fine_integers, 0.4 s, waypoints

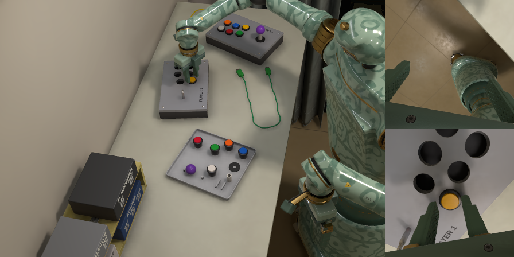R 522 -470 77, 1 1 -100, -88 -48 -1, 33. L 409 338 269, 0 0 -100, 0 -100 0, 110. Base. Camera 786 951 1426, -11 -65 -75, -96 26 -8
52183,-47027,7750,-26931,15948,-18,3338,40898,33780,26916,-31415,-16,-14,11000,0,0,0

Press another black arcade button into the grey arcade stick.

50864,-41053,10115,-26939,16061,51,3338,40874,33856,26885,-31419,-15,-21,11000,4,-20,5
